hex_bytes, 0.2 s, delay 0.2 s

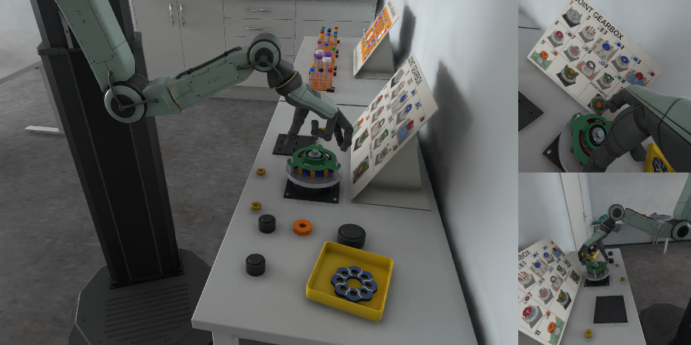R 134 473 868, 0 100 0, 100 0 -8, 115, tips 19 -12 147, 31 122 150, 8 126 150, -14 50 73. Base. Camera 603, -1 54 84, 100 2 0

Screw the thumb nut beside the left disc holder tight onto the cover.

800800800800800800015800800800800800800800800800800800800800800800
